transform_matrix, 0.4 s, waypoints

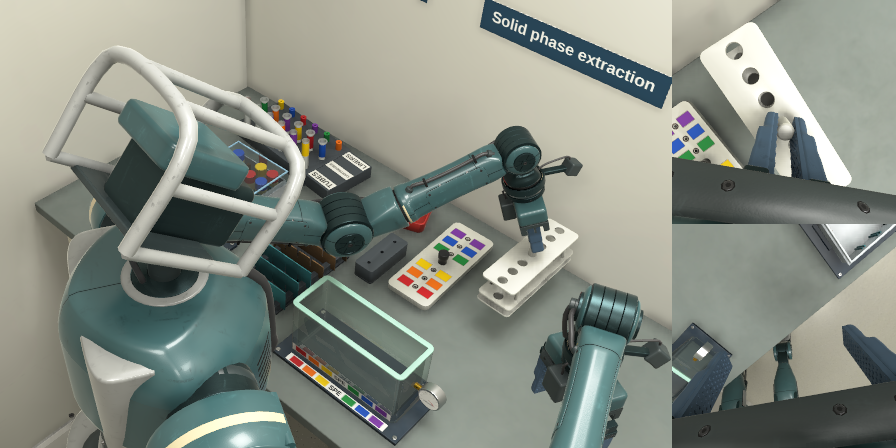R 489 -227 276, 0 0 -100, 0 -100 0, 110. L 685 154 192, 32 -12 -94, -32 -95 1, 14. Base. Camera -48 -694 1188, 28 68 -68, 94 -34 6
right matrix: 1.000 0.000 0.002 0.489 0.000 -1.000 -0.004 -0.227 0.002 0.004 -1.000 0.276; gripper: 0.110
left matrix: 0.891 -0.318 0.325 0.685 -0.295 -0.948 -0.119 0.154 0.345 0.010 -0.938 0.192; gripper: 0.014
base: 0.000 0.000 0.000

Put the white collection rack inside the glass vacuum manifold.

right matrix: 1.000 0.000 0.000 0.489 0.000 -1.000 0.000 -0.226 0.000 0.000 -1.000 0.276
left matrix: 0.815 -0.496 0.299 0.641 -0.462 -0.868 -0.181 0.150 0.349 0.009 -0.937 0.235; gripper: 0.000
